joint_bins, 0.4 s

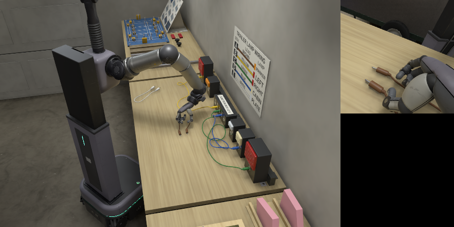R joints 154 55 -34 101 126 79 41, 168 -483 853, -37 -40 -84, -74 67 0, 12, tips 14 22 91, 14 56 92, 5 37 63, -9 34 55. Torso joints 737. Base. Camera -832 -1280 1845, 60 54 -59, 65 -76 -4

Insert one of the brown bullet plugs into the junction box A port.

110 143 131 106 130 123 122 37 128 128 128 128 128 128 128 128 128 128 128 128 127 128 128 128
